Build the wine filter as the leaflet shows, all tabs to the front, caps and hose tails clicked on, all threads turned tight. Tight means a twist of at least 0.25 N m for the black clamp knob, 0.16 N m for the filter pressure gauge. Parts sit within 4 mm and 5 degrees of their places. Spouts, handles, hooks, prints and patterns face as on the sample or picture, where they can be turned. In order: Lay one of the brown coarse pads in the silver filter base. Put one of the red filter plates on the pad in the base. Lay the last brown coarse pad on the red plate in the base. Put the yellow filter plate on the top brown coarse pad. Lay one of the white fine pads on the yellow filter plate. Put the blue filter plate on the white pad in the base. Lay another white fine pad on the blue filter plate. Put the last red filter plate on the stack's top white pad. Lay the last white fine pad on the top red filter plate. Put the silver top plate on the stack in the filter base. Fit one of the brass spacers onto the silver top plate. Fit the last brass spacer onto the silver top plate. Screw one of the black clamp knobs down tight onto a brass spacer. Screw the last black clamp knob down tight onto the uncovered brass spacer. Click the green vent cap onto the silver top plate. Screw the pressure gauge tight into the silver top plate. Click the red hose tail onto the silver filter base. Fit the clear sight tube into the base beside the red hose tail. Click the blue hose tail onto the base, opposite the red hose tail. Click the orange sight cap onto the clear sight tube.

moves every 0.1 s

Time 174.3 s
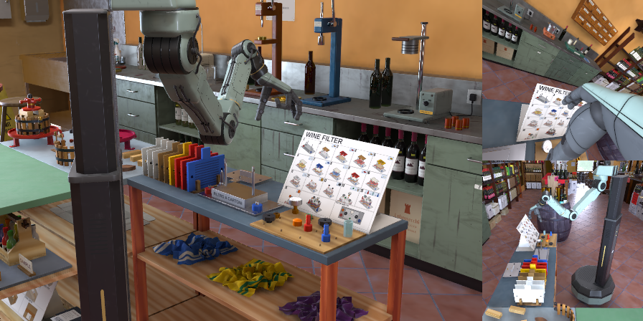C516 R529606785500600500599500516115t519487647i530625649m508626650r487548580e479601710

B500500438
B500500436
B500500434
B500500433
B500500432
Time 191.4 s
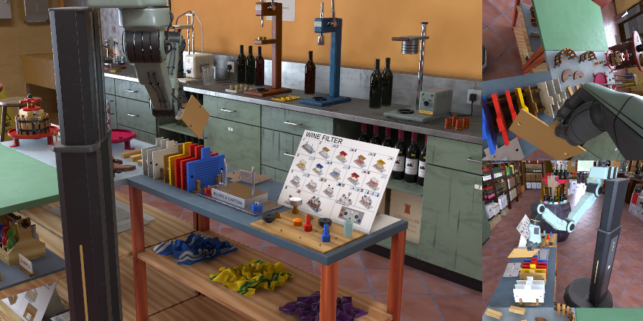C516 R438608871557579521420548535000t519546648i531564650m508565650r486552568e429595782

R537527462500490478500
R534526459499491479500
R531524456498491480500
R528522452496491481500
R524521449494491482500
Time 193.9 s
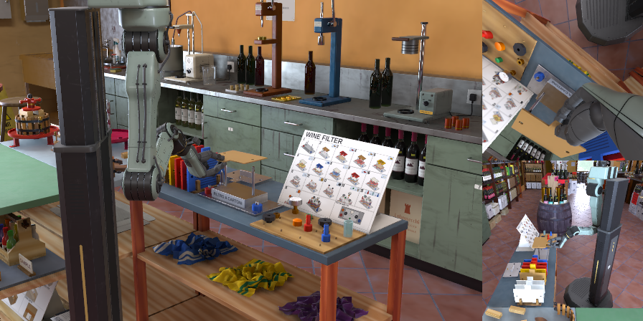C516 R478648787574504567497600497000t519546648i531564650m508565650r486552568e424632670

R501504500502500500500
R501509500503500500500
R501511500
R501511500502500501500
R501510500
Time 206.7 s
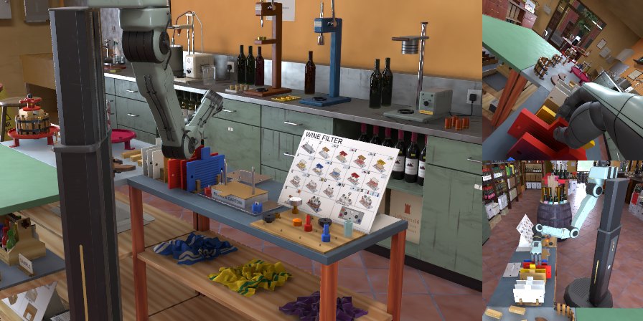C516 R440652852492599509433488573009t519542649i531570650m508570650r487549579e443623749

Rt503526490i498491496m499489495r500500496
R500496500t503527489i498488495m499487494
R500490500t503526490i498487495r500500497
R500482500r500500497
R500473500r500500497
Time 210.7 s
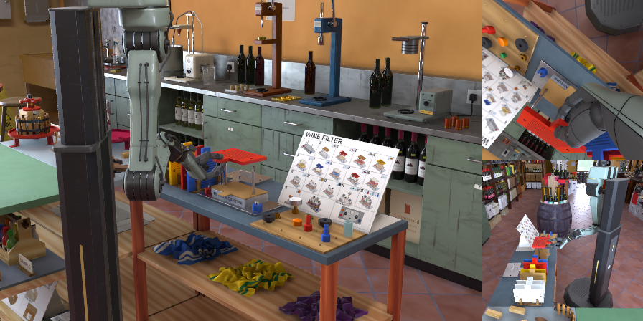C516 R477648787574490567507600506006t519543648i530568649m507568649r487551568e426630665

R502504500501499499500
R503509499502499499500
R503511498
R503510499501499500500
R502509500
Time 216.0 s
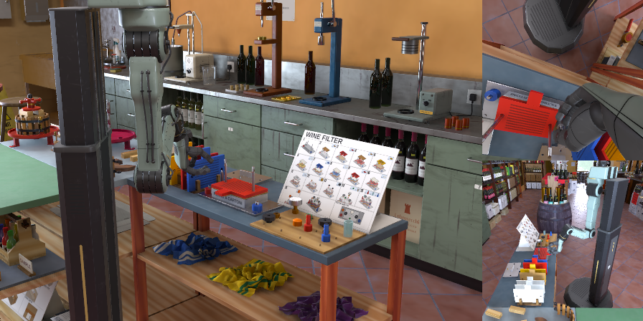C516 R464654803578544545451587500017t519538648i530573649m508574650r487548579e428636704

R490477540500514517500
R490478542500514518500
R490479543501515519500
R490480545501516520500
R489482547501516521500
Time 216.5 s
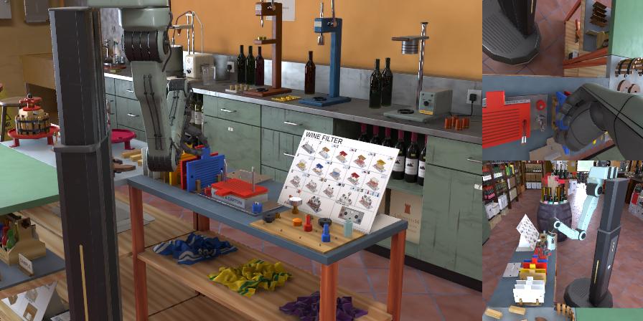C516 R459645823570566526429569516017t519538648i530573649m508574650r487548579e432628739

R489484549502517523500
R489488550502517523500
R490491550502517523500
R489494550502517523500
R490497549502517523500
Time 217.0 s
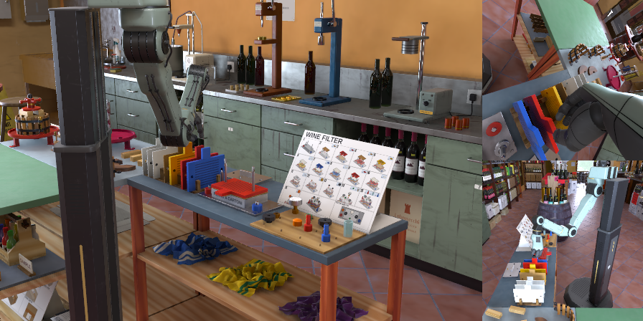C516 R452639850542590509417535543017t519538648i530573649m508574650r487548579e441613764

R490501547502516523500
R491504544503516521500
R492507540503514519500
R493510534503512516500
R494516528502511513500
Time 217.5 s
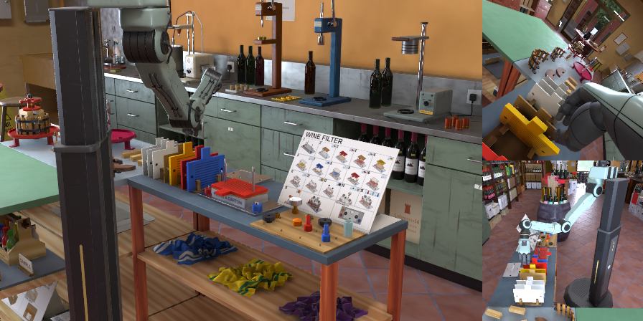C516 R445641876504600503427501569017t519538648i530574649m508574650r487548579e447601775

R496520521502508510500
R498520510
R500516502502501501500
R500509499
hold
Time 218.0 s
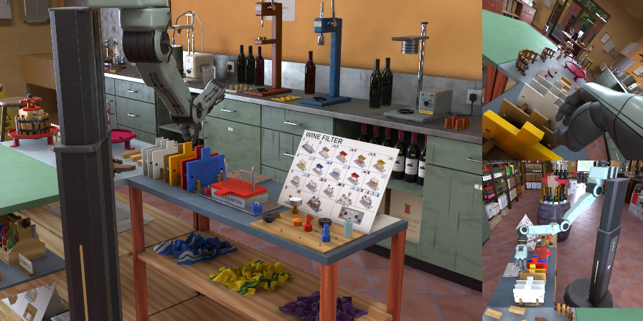C516 R444649881495600504433493574017t519538648i530573649m508574650r487548579e448598777

hold
hold
hold
hold
R500504500i500501500m501499500
R500510500m501500500
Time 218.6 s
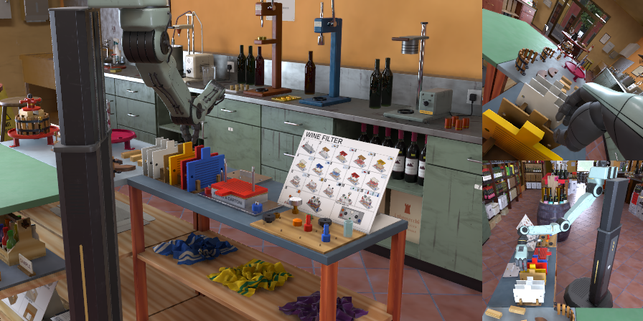C516 R444650881495600505433493574017t519538648i530574649m508574650r487548579e448599777

R499515500t501507499i500498500m500497499r500500499
R500518500t501501500i500500501m500499500r500500501
R500518500
R500515500t501508498i500496499m500495499r500500499
R500512500t500500501i500498499m500499500r500501500
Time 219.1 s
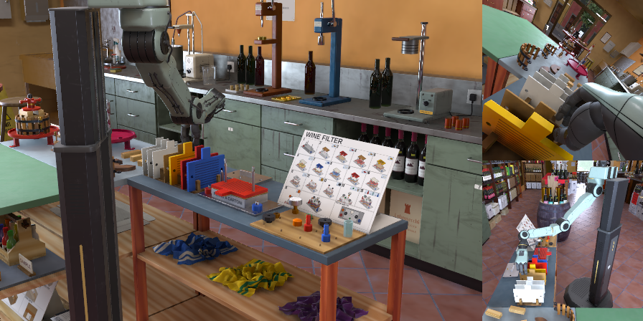C516 R443659882495600505433493574012t520541648i530573650m508571649r487548580e448598777

R500509500t500503499i500497499m500498499
R500505500t499496501i500501501m500502501r500500501
hold
hold
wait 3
Rt500503500i500496500m500496500
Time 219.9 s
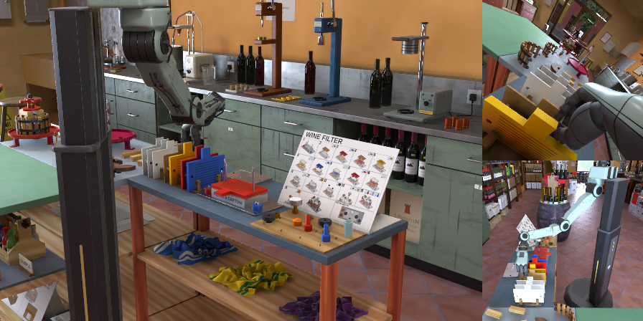C516 R443661882495600505433493574012t519541648i530572650m508571650r487548580e448598777

Rt500504500i500494500m500495500
Rt500504500i500494500m500495500
Rt500504500i500493499m500495500
Rt500504500m500495500
Rt500502499i500498499m500499499
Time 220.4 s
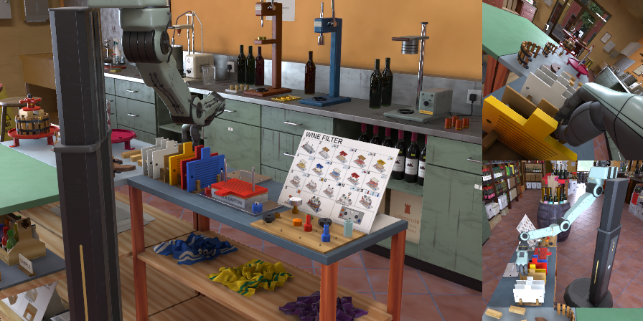C516 R443661882495600505433493574001t519544649i531564650m508564651r487548580e448598777

Rt501508497i499497499m499498498r500500497
Rt502514495i498494498m499495497r500500496
R500496500t502514495i498493497m499494497
R500490500t502514496i499492497m500493497r500500496
R500481499
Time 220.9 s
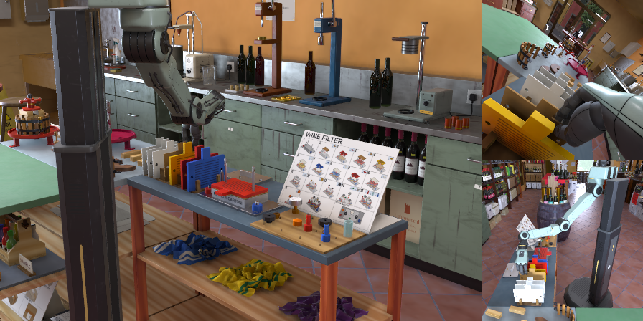C516 R443658882495600505433493574000t520546648i531564650m508564650r487549575e448598777

R500472499r500500497
R499464500t501514495r500501497
R497459501499499498500
R496452501497497496500r500501497
R494444502496496494500
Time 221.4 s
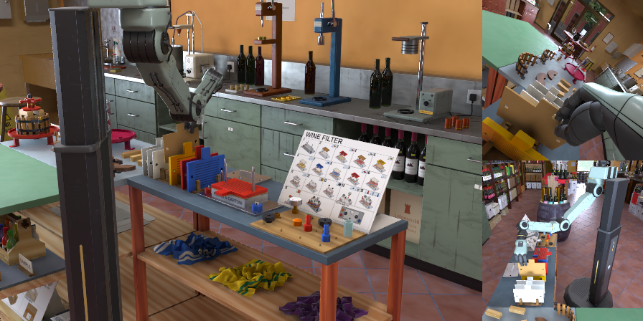C516 R443636882499600503431497572000t520546648i531564650m509565650r487550570e447596779

R494440501496494492500r500501497
R496439499496492489500
R501444495497490484500
R506455489498487480500r500501499
R511473483499485477500
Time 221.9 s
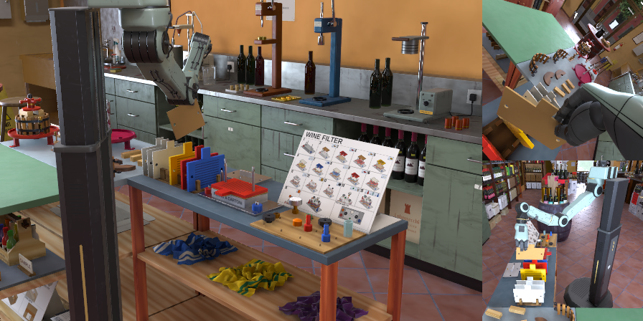C516 R443609880523597501422518560000t520546648i531564650m509565650r487551568e443583788

R517491478499484476500
R520509473499484475500
R521521469500484475500
R521529464499484476500
R521532459499484476500
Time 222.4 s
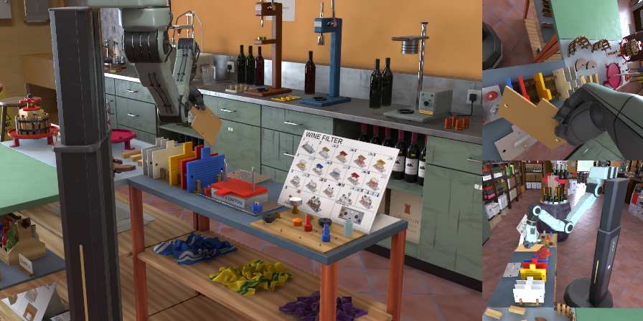C516 R457614863564575516425557534000t520546648i531564650m509565650r487551567e436598780

R519532456498484476500
R517530454497485477500
R515528453496485479500
R512524453496486480500
R510520453496486481500
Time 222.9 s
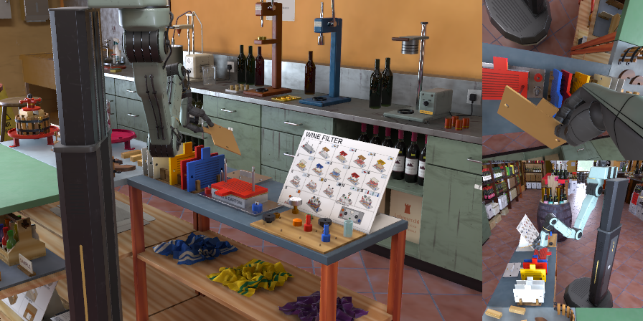C516 R465627838581547534446584513000t520546648i531564650m509565650r487551567e430622753

R510518453495486482500
R509517455496487483500
R508517457497487484500
R509518460498488484500
R510520464499489485500
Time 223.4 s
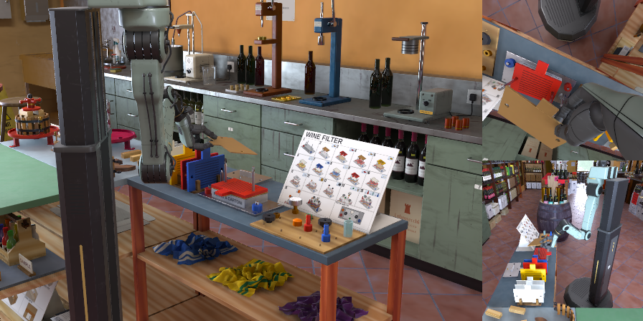C516 R470636816581524553473596497000t520546648i531564650m509565650r487551567e428634720

R511522467500490485500
R512525470501490486500
R512526474502490487500
R509522481502493490500
R505515488502496494500
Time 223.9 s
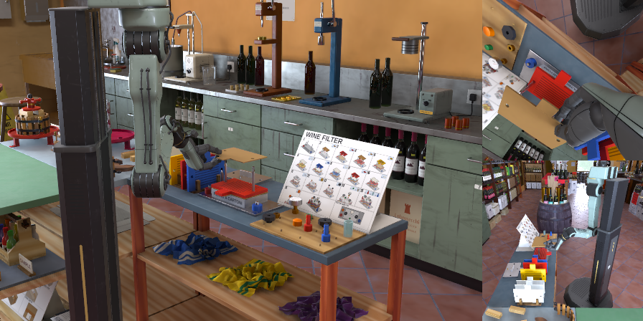C516 R475647803575505566496600497000t520546648i531564650m509565650r487551567e427636688

R502507496501498497500
hold
R500501500
hold
hold
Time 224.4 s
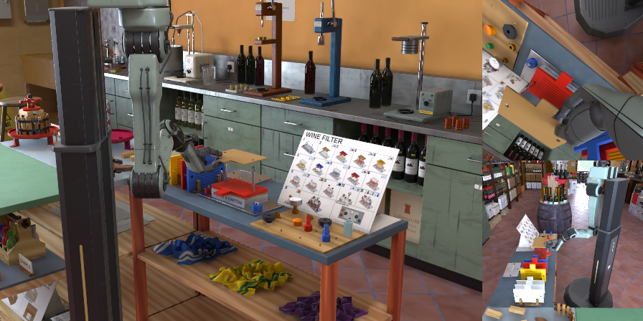C516 R475648802574504567497600498000t520546648i531564650m509565650r487551567e427635685

hold
hold
R500504501
R501508501
R501510501499500501500
R500510501
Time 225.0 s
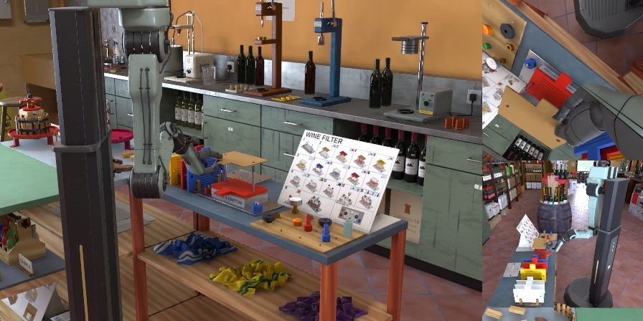C516 R475651802574505567497600497000t520546648i531564650m509565650r487551567e427635685

R500509500
R500508500
R500506500
R500505500
hold
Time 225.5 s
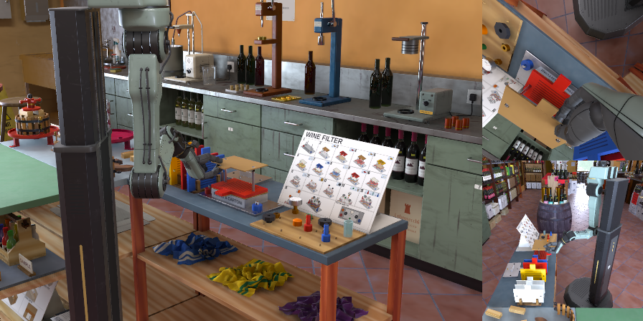C516 R475655803574505567496600497000t520546648i531564650m509565650r487551567e427635685

Rt502514495i497492497
hold
hold
R500505500498500502500
R500510500496500505500
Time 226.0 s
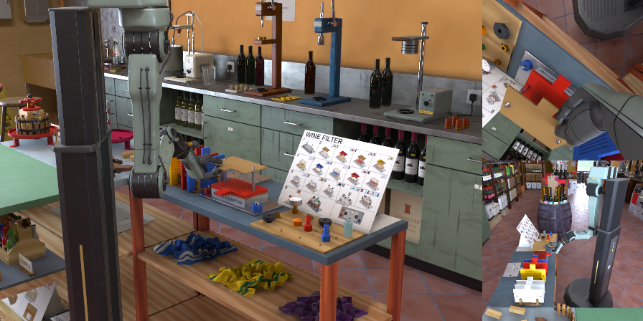C516 R475657803574507567495600495000t520546648i530565650m509564650r487551567e427635685

R500513500495500506500
R500515501494500507500
R501516501493500508500
R501516501493500508500
R500514501494500507500
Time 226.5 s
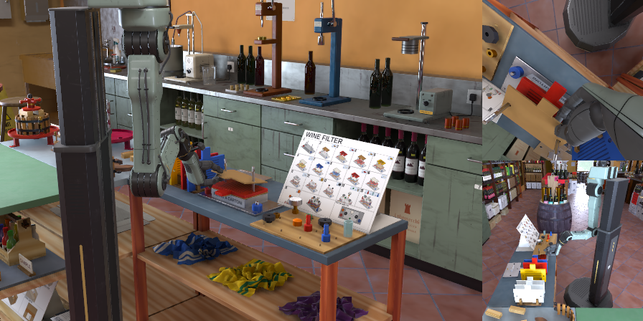C516 R475665803572522565483597485000t520546648i530565650m509564650r487551567e426636690

R500511500495500505500
R500507500
R500502500499500501500
R500499500
hold
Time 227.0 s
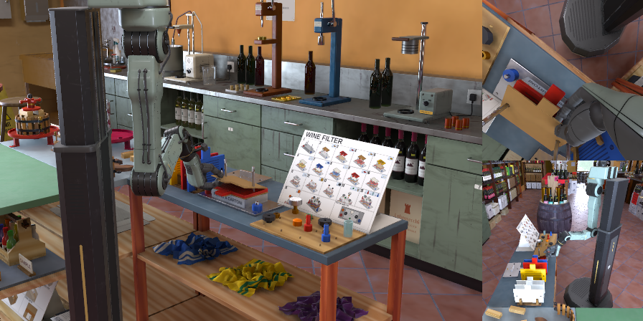C516 R475669803570531564477595480000t520546648i530565650m509564650r487551567e426636693

Rt501510497i499494498m499495498
Rt500504499i500498499m500498499
Rt500499500i500501500m500501500
hold
Rt500499500m500501500
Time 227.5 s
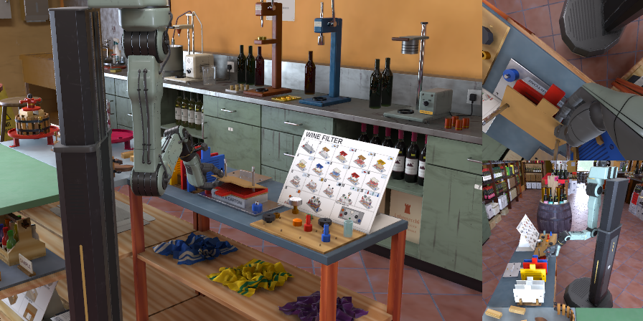C516 R475669803570531564477595480002t520545649i530566650m509566650r487551567e426636693

Ri500501500
Rt500497500i500503500m500503500
Rt500495500i500506500m500506500r500499503
Rt500496500r500499506
Rt500499500i500503500m500503500r500499507
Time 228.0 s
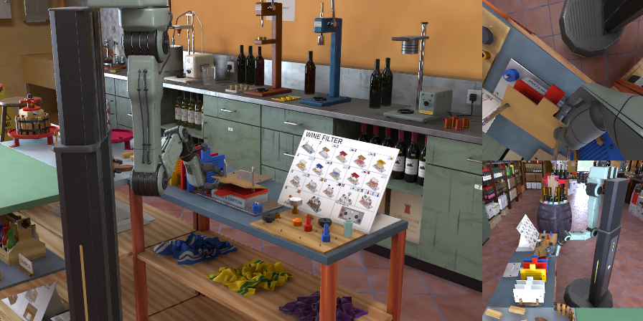C516 R475669803570531564477595480012t519540649i530571650m509571650r487550570e426636693

Rr500499507
R500499500r500499506
R499499499r500499504
R497502497r500499503
R495506494
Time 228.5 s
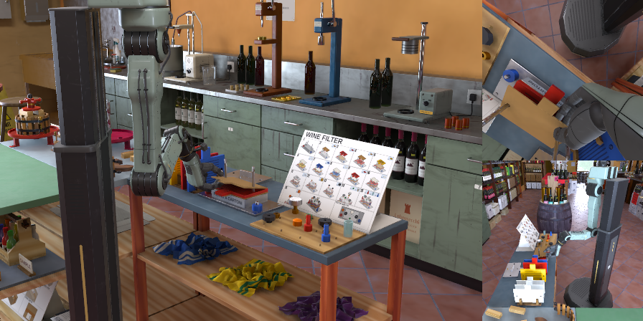C516 R475669802570531564477595480013t520541649i530572650m509572650r487549579e426636692

R493507493
R493507493
R492505493
R491501493500501500500
R488494497500503503500
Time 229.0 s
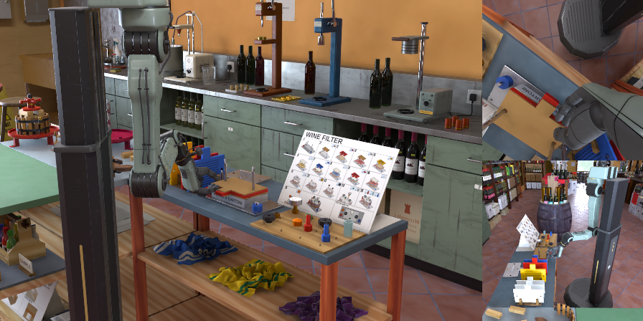C516 R471672799571531563477595480013t520541649i530572650m509572650r487548580e426636687

R486487503500506507500
R486481515500510513500
R486476526500514517500
R486473533500517519500
R486472536500518521500
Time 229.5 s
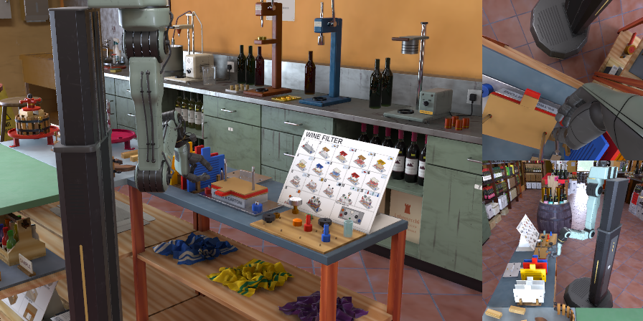C516 R463662807573548549451586489012t520541649i530572650m509572650r487548580e428636707

R486472536501518522500
R487473535501518522500
R487475535501518522500
R488477535501518521500
R488479535500518521500
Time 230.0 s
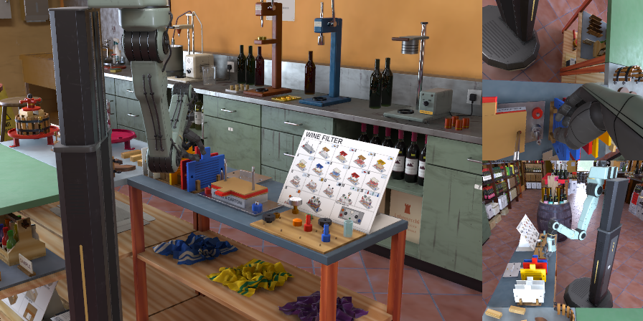C516 R455650825561575526421560513012t520541649i530572650m509572650r487548580e433629737

R488480535501518522500
R489481535501518522500
R490483534501518522500
R490486535502518522500
R491489535502517521500
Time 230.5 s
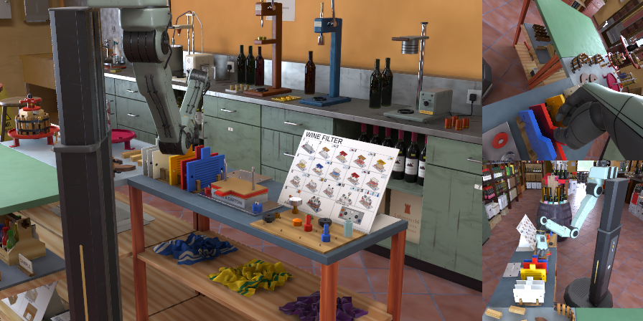C516 R448641844532594511413525543012t520541649i530572650m509572650r487548580e440619756

R492491533501517520500
R493493532501517520500
R493496529502515518500
R494500526502513516500
R496506523502512513500
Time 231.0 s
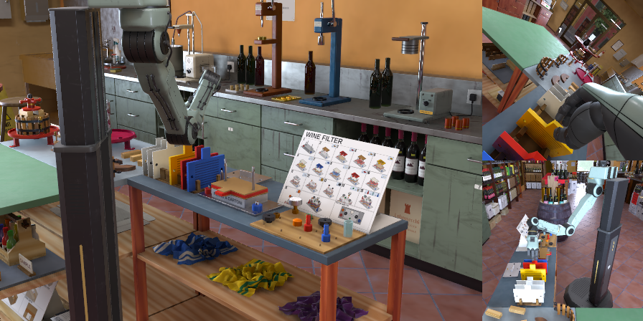C516 R442638860501600507426496567012t520541649i530572650m509572650r487548580e446613763

R497512518502509510500
R498515510502505506500
R500515503
hold
R500503499
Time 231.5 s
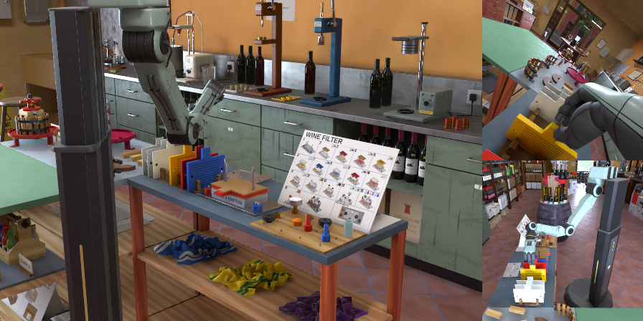C516 R441644866491599509433488573012t520541649i530572650m509572650r487548580e446613762

hold
hold
hold
R501504501t500497500i501502500m499502500
R501509502
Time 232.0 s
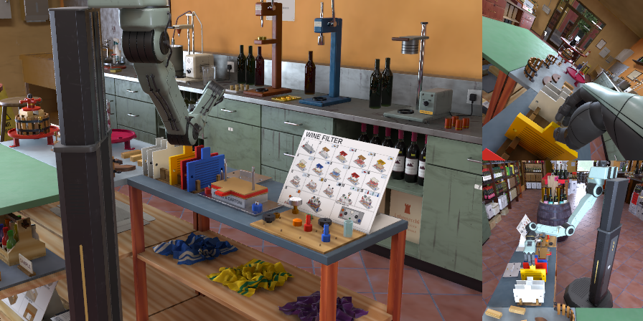C516 R441646866492599509433488573015t519539649i531573650m508573650r487548580e446614762

R501512501
R501513500
R500512500
R500510500
hold
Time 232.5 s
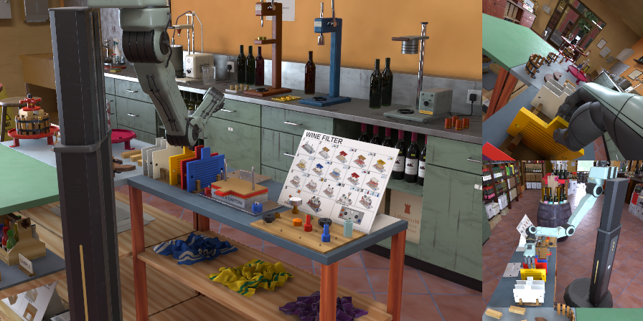C516 R441652866492599509433488573017t519538649i531574650m508574650r487548580e446614761

R500501500
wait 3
Rt500502500i500497500m500498500
Rt500505500i500494500m500494500
Rt500505500i500493499
Rt500505500i499493499m500494499
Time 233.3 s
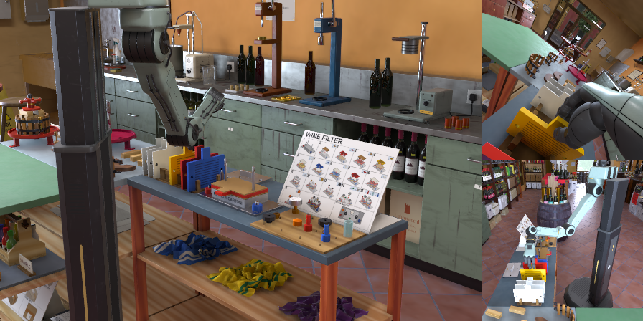C516 R441652866492599509433488573010t519541649i531569650m508569651r487548580e446614761

Rt500504499i499497499m500497499
Rt502515495i498493498m500494497r500500497
Rt503525490i498488495m500490494r500500496
Rt503528488i497486494m499488493
R500498500t503527489i497485494m499487493r500500496
R500492500m499487494
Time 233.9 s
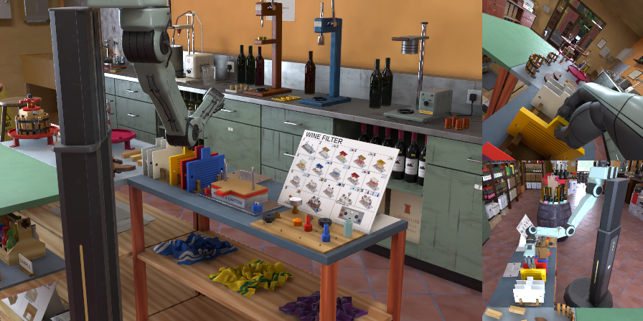C516 R441652866492599509433488573006t519543648i531568650m508568649r487548575e446614761

R500485500r500500497
R500476500r500501497
R500467499
R499459500500499497500r500501497
R499454501500498493500
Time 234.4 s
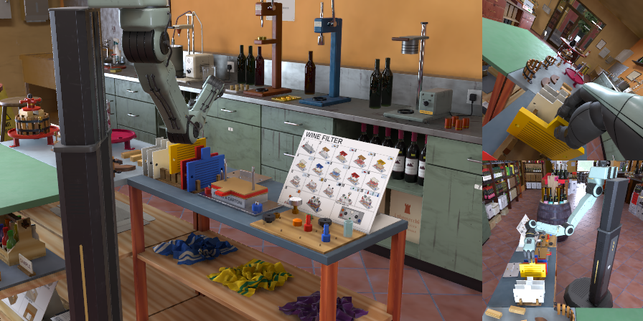C516 R441638866494599509433489573006t520543648i531568650m509568650r487550571e446612764

R498446501501496489500r500501497
R498442500502495485500
R499442499503493480500
R501447496504492477500i497486495r500501499
R505460491504491474500
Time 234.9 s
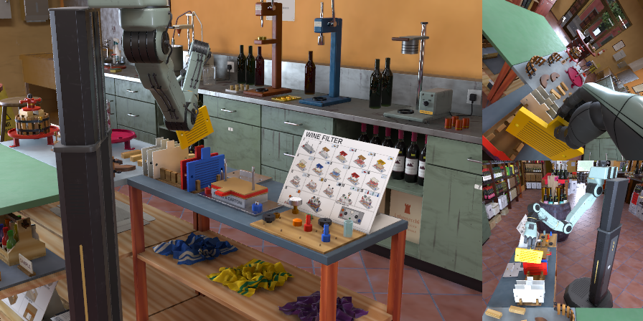C516 R442608866523596515425508565006t520543648i531568650m509568650r487551568e442603775

R508475486503490473500
R511491481503489473500
R513505476503489472500
R515516470501489472500
R517524465500489472500
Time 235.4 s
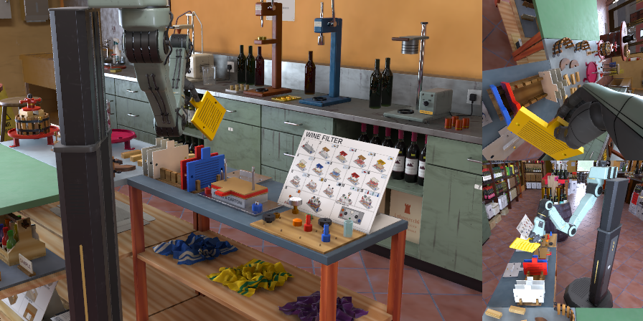C516 R449603857559575528425540553006t520543648i531567650m509568650r487551567e433610769

R518530462499489473500
R517532459497490474500
R517533457496490476500
R516532456495491478500
R515531456494491479500
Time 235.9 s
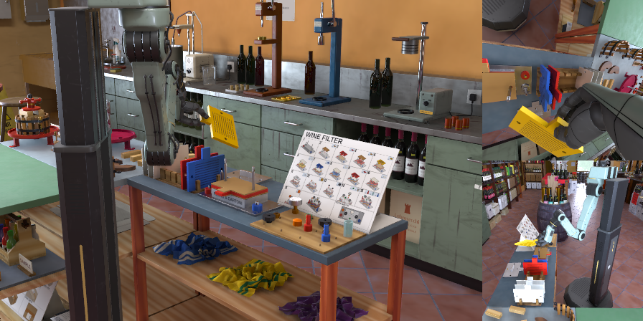C516 R460619834581541541444575535006t519542648i531567650m509568650r487551567e428628741

R515529456494491479500
R515527456494492480500
R514526456494492481500
R514525457494491482500
R514524458494491482500
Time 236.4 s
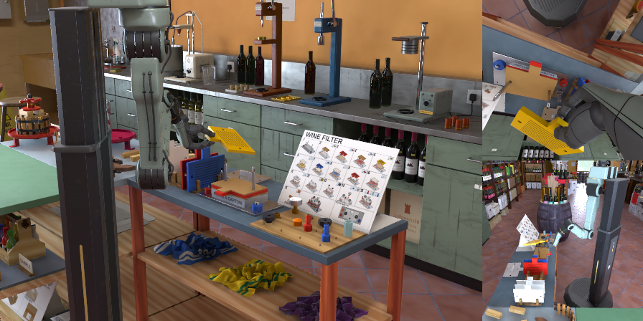C516 R468633810584517552470594517006t519542648i531567650m509568649r487551567e427636705

R514523460495492482500
R515523462496492482500
R515523465497492483500
R514522469498493484500
R510516477499494487500
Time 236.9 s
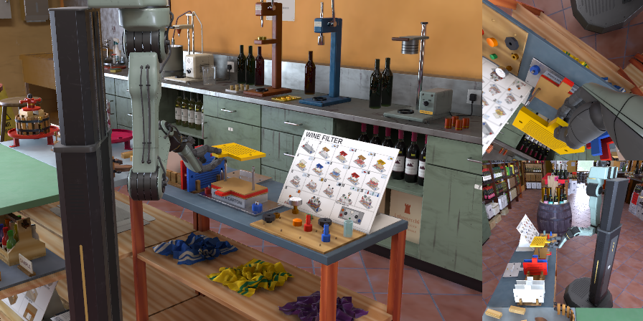C516 R475644792578498563497600507006t519542648i531567650m509568649r487551567e427632671

R506511486500496492500t504528489i497488495
R503505494500499496500
R501502498
hold
R500500500501500500500
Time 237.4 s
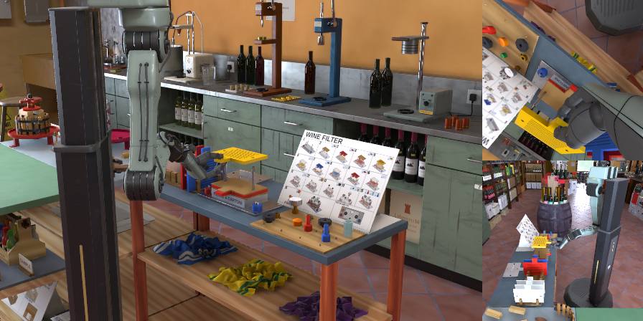C516 R477648787574490567508600506006t520542649i530567650m509567649r487551567e426630665

hold
hold
R500504501
R500509502
R501510502501501500500t504529488m498489495
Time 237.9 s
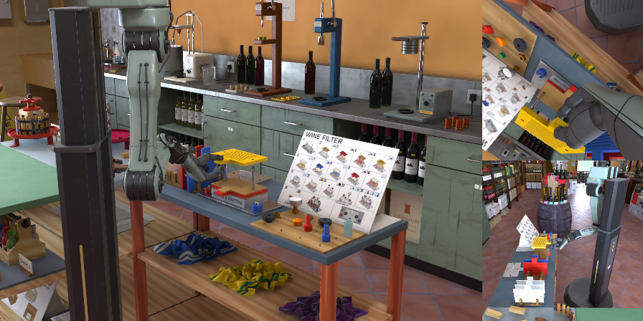C516 R477649787574490567507600507006t520542649i530567650m509567649r487551567e426630665

R501510502
R500510501
R500508500m500490496
R500506499
R500504499
